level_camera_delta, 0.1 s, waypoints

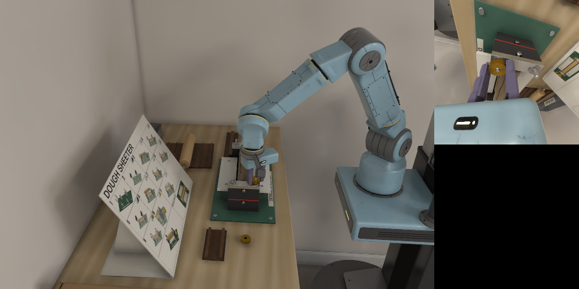R 96 657 925, 1 100 0, -93 1 -38, 28. Base. Camera 783, 0 50 87, 100 1 0

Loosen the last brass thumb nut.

R508500496500415500491 B500501500
